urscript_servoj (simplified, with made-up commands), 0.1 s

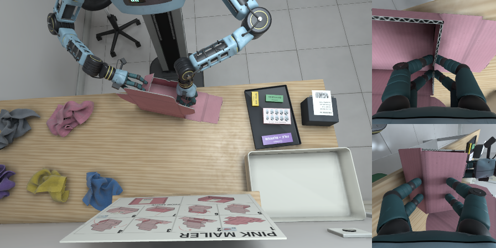R joints 1 49 -24 125 75 -57 -40, 385 -87 896, 20 74 -64, 17 62 77, 46, tips 18 -31 131, 19 31 131, -19 31 131, -19 -31 131. L joints 65 43 -86 111 58 -77 -33, 452 123 851, 21 -4 -98, 22 98 1, 0, tips 18 5 129, 19 -7 126, -19 -7 131, -19 5 129. Torso joints 712. Base. Camera 829 186 1793, -27 -7 -96, 3 100 -9
right: servoj([0.0246, 0.8522, -0.4214, 2.1883, 1.3067, -1.0018, -0.7012])
right: rq_move(151)
right: set_thumb([0.018, -0.031, 0.131])
right: set_index([0.019, 0.031, 0.131])
right: set_middle([-0.019, 0.031, 0.131])
right: set_ring([-0.019, -0.031, 0.131])
left: servoj([1.1296, 0.7524, -1.5017, 1.9287, 1.0068, -1.3510, -0.5781])
left: rq_move(255)
left: set_thumb([0.018, 0.005, 0.129])
left: set_index([0.019, -0.007, 0.126])
left: set_middle([-0.019, -0.007, 0.131])
left: set_ring([-0.019, 0.005, 0.129])
set_torso([0.712])
set_base([0.000, 0.000, 0.0000])

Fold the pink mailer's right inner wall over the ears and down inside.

right: servoj([0.3172, 0.7342, -0.6453, 2.1780, 1.0197, -1.3627, -0.3878])
right: rq_move(150)
right: set_middle([-0.019, 0.032, 0.131])
left: servoj([1.1208, 0.7515, -1.5073, 1.9158, 1.0061, -1.3388, -0.5854])
left: set_thumb([0.019, -0.022, 0.110])
left: set_index([0.020, 0.025, 0.102])
left: set_middle([-0.018, 0.035, 0.092])
left: set_ring([-0.018, -0.034, 0.095])
set_torso([0.710])
